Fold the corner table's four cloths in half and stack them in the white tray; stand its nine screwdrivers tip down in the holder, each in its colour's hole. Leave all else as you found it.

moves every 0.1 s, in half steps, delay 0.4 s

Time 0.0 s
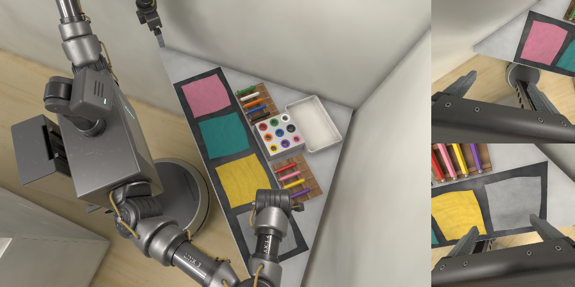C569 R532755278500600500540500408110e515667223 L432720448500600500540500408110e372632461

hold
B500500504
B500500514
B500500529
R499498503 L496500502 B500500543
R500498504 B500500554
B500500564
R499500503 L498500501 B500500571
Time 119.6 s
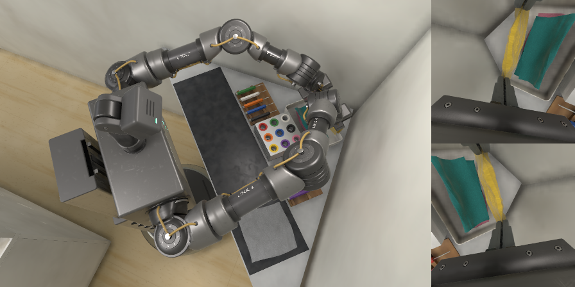C569 R605757365542589517583455533002e550675301 L592757396542589517417545467002e507676404

R482524491496500506500 L482524491496500506500
R479520490497500508500 L479522490497500508500
R478518491497500508500 L478520491497500508500
R479520490497500508500 L478518491497500508500e500500500
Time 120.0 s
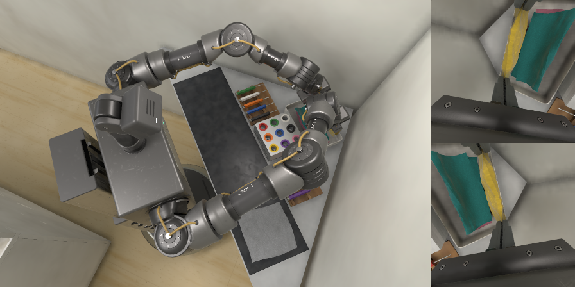C569 R604762365540590516584457534002e550677302 L591762396540590516416543466002e508679403

R479520490496500509500 L478518491497500508500
R478518491496500509500 L479518490496500509500
R476518492496500509500 L477518489496500509500
R478518491496500509500 L477518489496500509500
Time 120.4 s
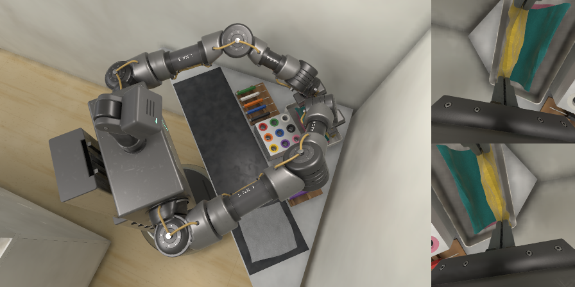C569 R599766363535593514586462535002e551679301 L587767394535593514414538466002e508681404

R477518489496500509500 L477520489496500509500
R477518489498500510500 L478518491496500511500
R477520489496500511500 L478518491496500511500
R479520490496500511500 L479518490496500509500
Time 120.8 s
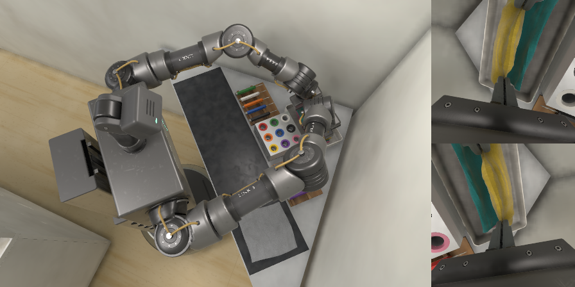C569 R595770361529595511588469535002e551680302 L582770392529595512412531465002e508681404

R480520492497500508500 L479522490497500508500
R481520494498500505500 L481522494498500505500
R486518494497500504500 L486518494498500505500
R490512494497500504500 L489512496
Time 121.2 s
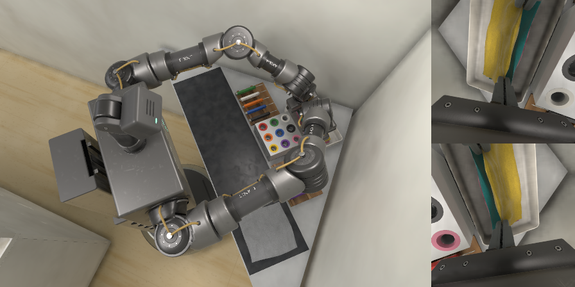C569 R590774359522597509590476536002e552682301 L578774390522597509410524464002e508683404

R494506496
R497502499 L497502499
hold
hold
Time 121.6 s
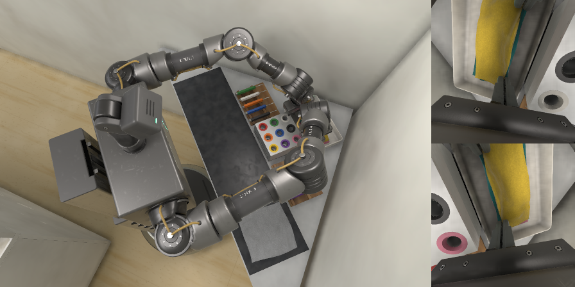C569 R587778358518598507591480537002e552685301 L574778388518598507409519463002e509686405

R500500500500500500518 L500498500500500500518
hold
hold
L500500500
hold
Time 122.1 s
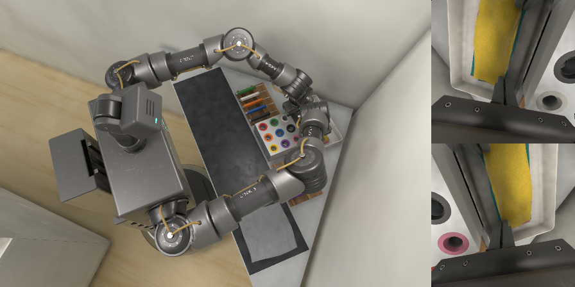C569 R586779358517598507591481537002e552685301 L574779388518598507409519463002e509686405

hold
hold
hold
hold
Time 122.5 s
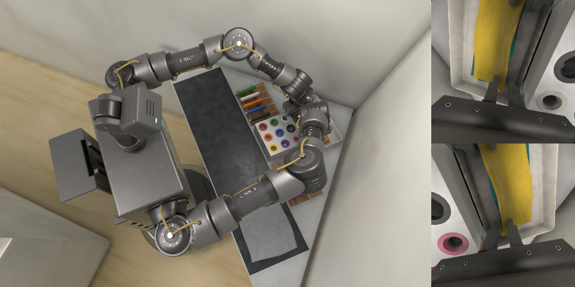C569 R586779358517598507591481537020e552685301 L574779388518598507409519463020e509686405

hold
R500490500 L500490500
R500480500 L500480500
R500468500 L500468500
R500462500 L499462498
R499456498e496464496 L497456499e495464498
R496456497 L497456499
R495454498 L495456498
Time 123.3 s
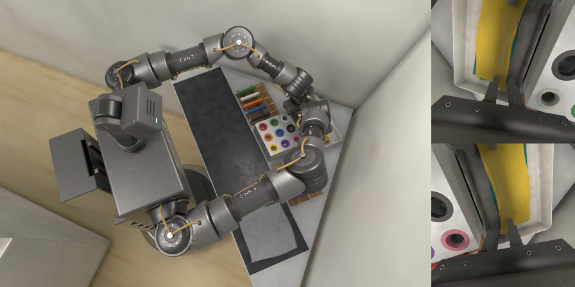C569 R586776358517598507591481537020e552684301 L574776388518598507409519463020e508685405

R495456498 L494458496
R495458498 L495456498
R494460496 L495458498
R494466496 L495464498
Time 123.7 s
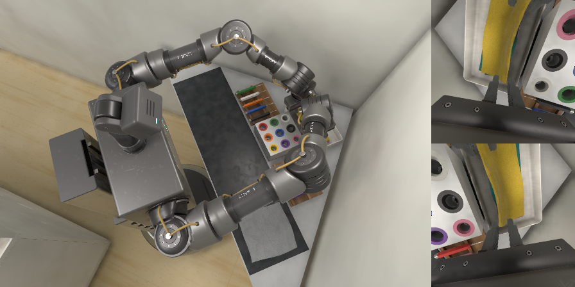C569 R586767357518598507591481537020e551677300 L574767388518598507409519463020e507678405

R495474498 L495476498
R497486499 L497488499
hold
hold
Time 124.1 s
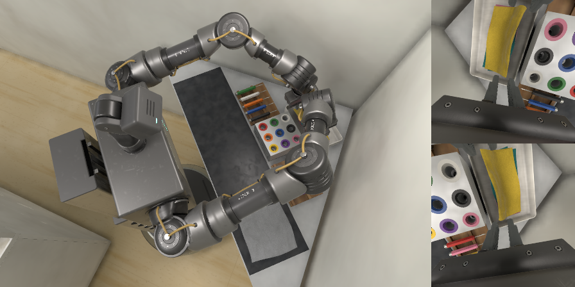C569 R585759357518598507591481537020e550671298 L572759388518598507409519463020e506672406

L500500500
hold
R495500498500498500520 L491500496500498500520
R483500493498494501500 L478500488499494503500
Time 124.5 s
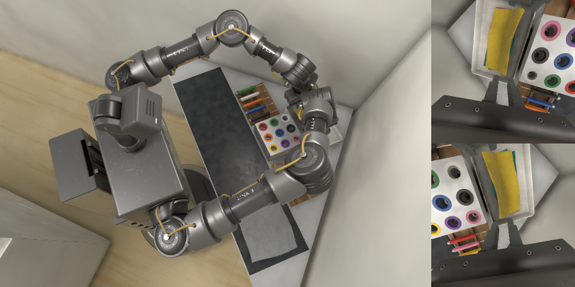C569 R584756357517598507591481537020e550669297 L572756388518598507409519463020e505670406

R470500484497488504500 L460500478496488504500
R457500477496484506500 L440500465495484507500
R448502472496480506500 L428500460495480507500e491488518
R446502473495478507500 L426502459495480507500
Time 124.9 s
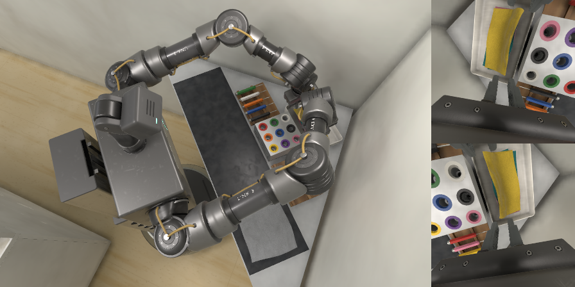C569 R584756356517598507591482538029e550669297 L571756387518598507409519462028e505670406

R445502472496478509500e502480477 L427502461495478507500
R446502473496480509500e501482479 L426502459496478509500
R446502473495480507500 L427502458496480509500e496490504
R445502472495480507500 L427502458496480509500e493480499
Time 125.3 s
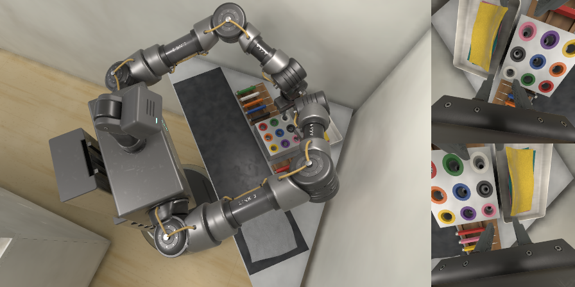C569 R575757352513599506586486549040e552667292 L558757380513599506414514451040e503668410

R445502472495480507500 L427500458495480507500e494484501
R445502472496480509500 L426502459493480508500e497498504
R454500476495482507500 L435502464495482507500
R463502480496484506500 L448502472496486506500
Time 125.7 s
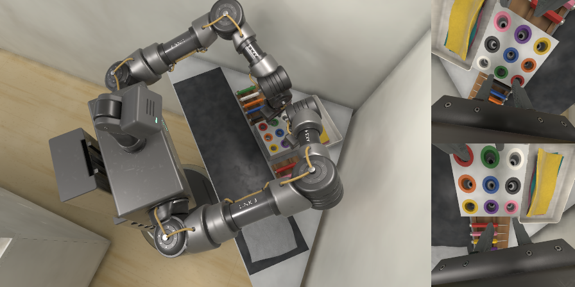C569 R563757346507600504578492562040e552664287 L543757371507600504422508438040e502667413

R477500489497490504500 L469500482498490505500
R490500494 L487500491
hold
hold
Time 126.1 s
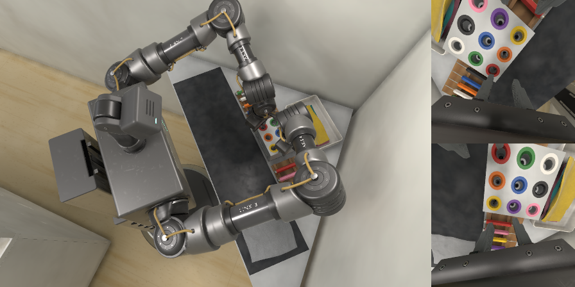C569 R553757340502600501569498572040e553662284 L529757363502600501431502428040e501665413

hold
B500500497
B500500489
B500500477
L501500497 B500500464
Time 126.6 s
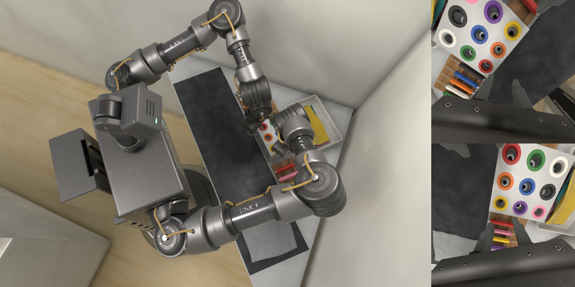C569 R551757339500600501567499574040e553662283 L526757362500600500433500426040e501666413

B500500452
R500500496 B500500442
L501498497500502500500 B500500434
B500500429
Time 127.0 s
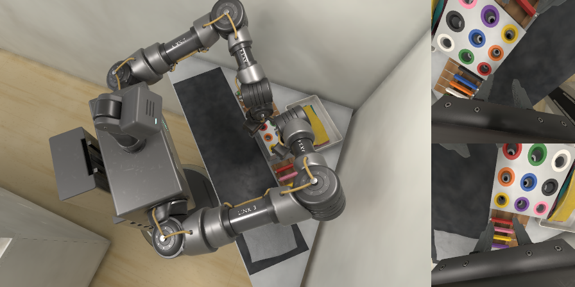C569 R551757336500600500569500572040e552662279 L527757359500600500431500428040e504666410

L499500498 B500500424
R499500498 B500500423
B500500421
B500500423
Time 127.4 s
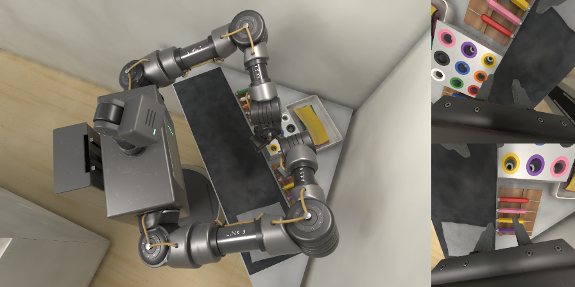C569 R553758315500600500580500560040e544662259 L533757341500600500420500440040e519666396

B500500428
B500500432
B500500441
R501498502 B500500450
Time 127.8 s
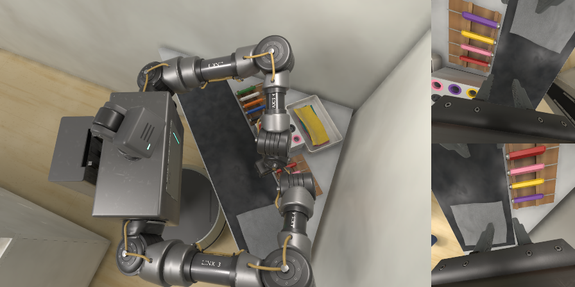C569 R550758285500600500592499540040e529662233 L537758316500600500408500461040e536666373

B500500461
B500500473
R500500504 L500498504 B500500485
R503500505
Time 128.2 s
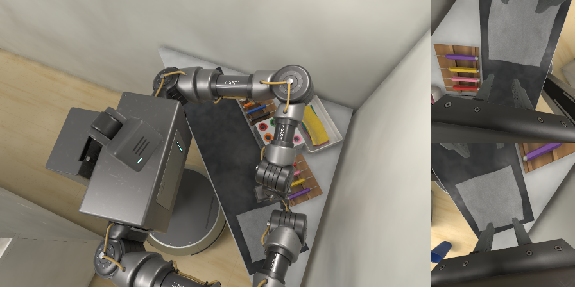C569 R542758261501600500598499521040e511662214 L535758294500600500402500480040e545666350

R502500504 L502500504498498501500
hold
L500500500500500500500
hold
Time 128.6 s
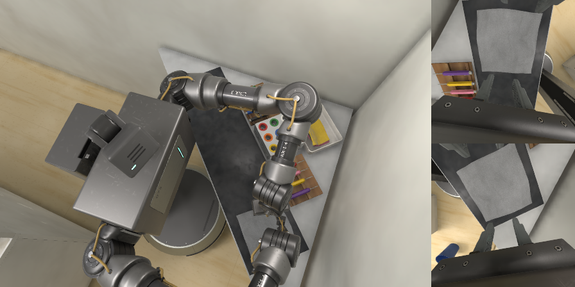C569 R537757251501600500599499512040e502662207 L533757284500600500401500488040e548666339

hold
hold
hold
R503510501500496500500 L497510499500496500500
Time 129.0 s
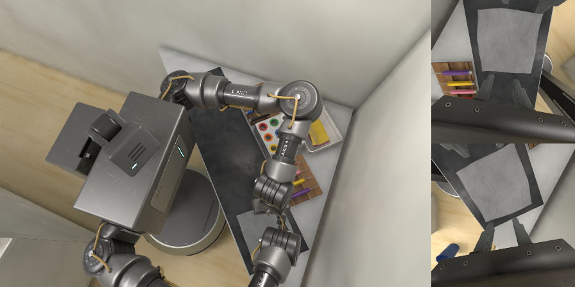C569 R537758252501600500599499513040e502662208 L533757285500600500401500488040e548666340

R505522502500490500500 L493522499500490500500
R510534502500484500500 L490536498500484500500
R513544503500478500500 L490544498500478500500
R511548504500478500500 L490548498500478500500
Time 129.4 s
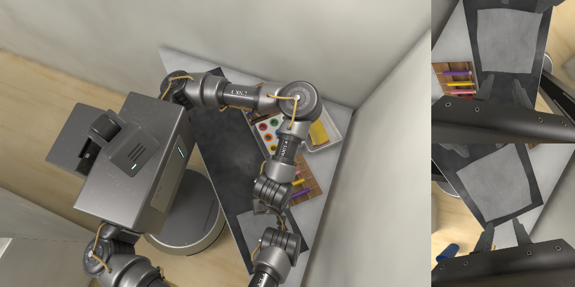C569 R537758252501600500599499513040e502662208 L533757285500600500401500488040e548666340

R508546503500482500500 L493546499500482500500
R505542502500490500500 L495544498500490500500
R503540501500496500500 L496540500
R501540502 L498540501
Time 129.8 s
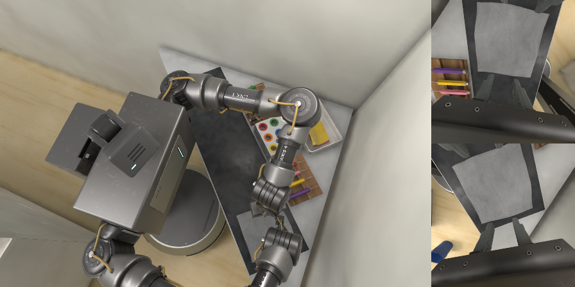C569 R539764252500600500597500523040e504666209 L531764284500600500403500477040e549671338

R500538500 L500536500
R500530500 L500530500
R500522500 L500522500
R500510500 Le498500496
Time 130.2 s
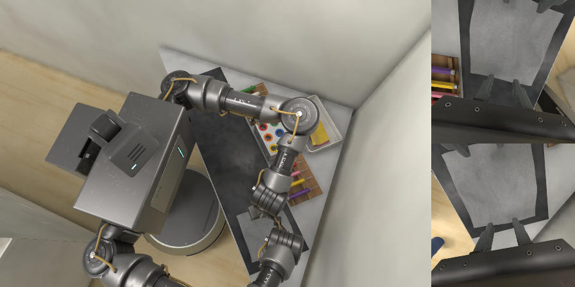C569 R541773252500600500595500532040e507673211 L530774284500600500405500469040e550679336

Re501494506
L500498500
hold
L500502500
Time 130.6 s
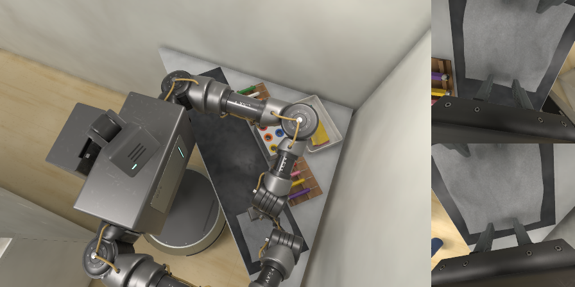C569 R541780252500600500595500532040e508678211 L530780284500600500405500469040e551684335

R500504500 L500506500
R500508500 L500510500
R500514500 L497514499
R500516500 L499516498
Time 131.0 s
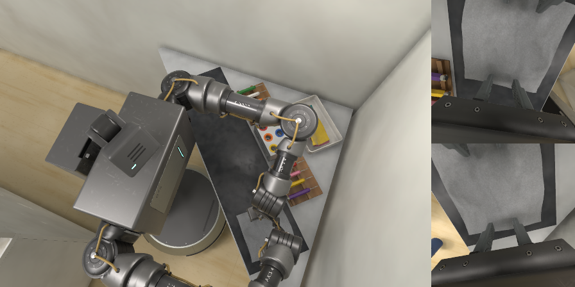C569 R541780252500600500595500532040e508677212 L530780284500600500405500469040e550683334

R500514500 L500514500
R500510500 L500510500
R498508501 L498506501
R498506501 L498506501
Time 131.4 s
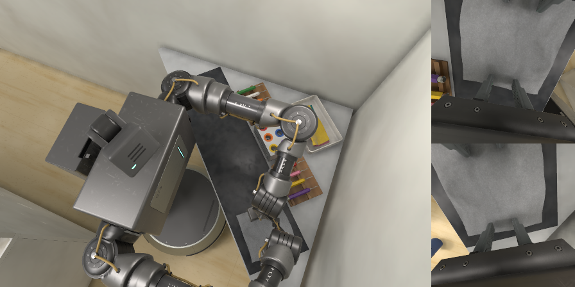C569 R541782252500600500595500532040e509678212 L530782284500600500405500469040e550685334

R500504500 L498506501
R500504500
hold
hold
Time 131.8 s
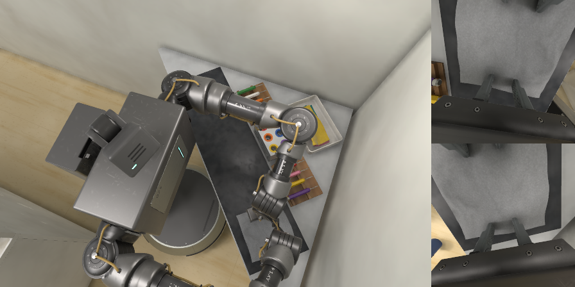C569 R541785252500600500595500532040e509680212 L530785284500600500405500469040e551687334

R500504500500500500497 L498508501500500500497
L498508501500500500508
R500504500500500500497 L500508500500500500508
L501508502
R502504499500500500497
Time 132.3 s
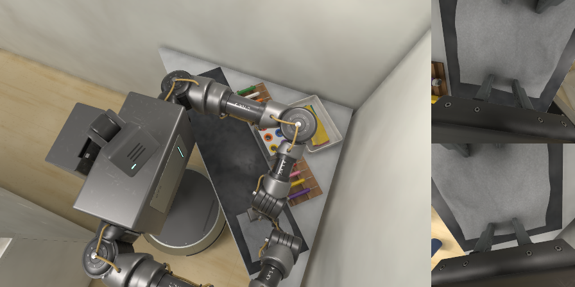C569 R541785252500600500595500532040e509681212 L530785284500600500405500469040e551687334

L501508502500500500508
R502504499500500500497
L501508502500500500508
R500504500500500500497
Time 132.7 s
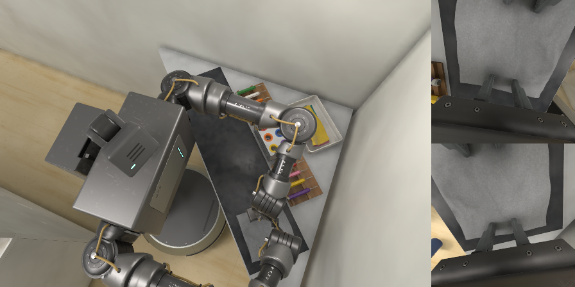C569 R540785252500600500595500532036e509681212 L530785284500600500405500469037e551687334

L501508502500500500508
R502504499500500500497
L501508502500500500508
R502504499500500500497
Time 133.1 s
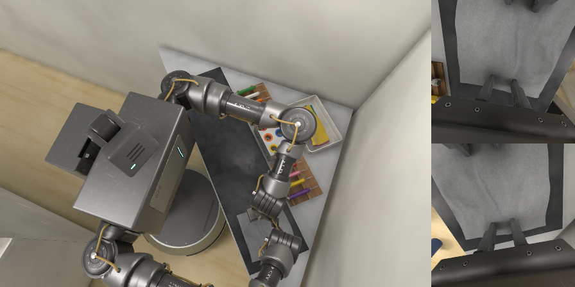C569 R540785252500600500595500532030e509681212 L530785284500600500405500469035e551687334

L501508502501500502508
R500504500500500500497
L501508502500500500508
R502504499502500499497
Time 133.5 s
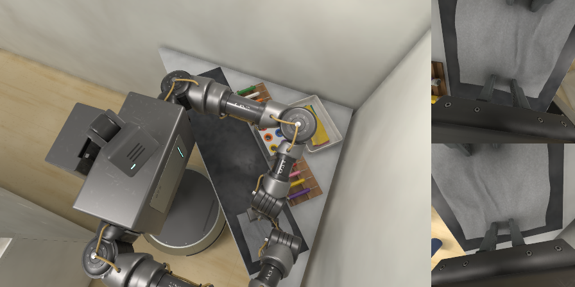C569 R540785252500600499595500532025e509681212 L530785284500600500405500469033e551687334

L501508502500498500508
R503504501500500500497
L501508502501500502508
R503504501500500500497
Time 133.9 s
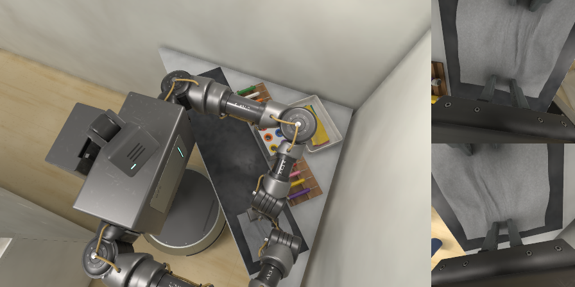C569 R540785252500600499595500532020e509681212 L530785284500600500405500469030e551687334

L501508502500500500508
R502504499500500500497
L500508500500500500508
R500504500500500500497
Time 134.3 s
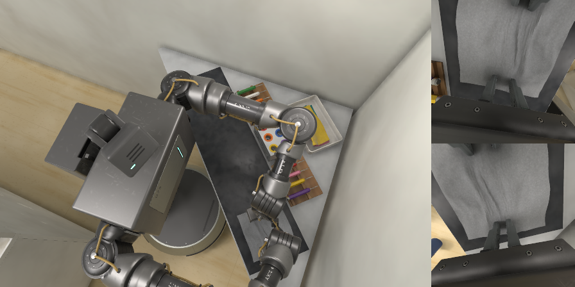C569 R540785252500600500595500531015e509681212 L530785284500600500405500468027e551687334

L500508500500500500508
R500504500500500500497
L501508502500500500508
hold
